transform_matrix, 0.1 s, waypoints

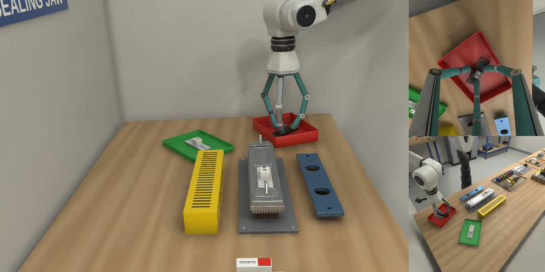R 456 -514 22, 0 0 -100, -74 68 0, 37, tips 0 -24 199, 22 13 199, -22 13 199. Base. Camera 508 583 429, 13 -92 -36, -99 -12 -7
matrix: -0.675 -0.738 0.000 0.456 -0.738 0.675 0.000 -0.514 0.001 0.000 -1.000 0.022; gripper: 0.037; thumb: 0.000 -0.024 0.199; index: 0.022 0.013 0.199; middle: -0.022 0.013 0.199
base: 0.000 0.000 0.000

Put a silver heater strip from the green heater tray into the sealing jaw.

matrix: -0.675 -0.738 0.000 0.458 -0.738 0.675 0.000 -0.513 0.000 0.000 -1.000 0.040; gripper: 0.036; middle: -0.021 0.013 0.199
base: 0.001 0.000 -0.001
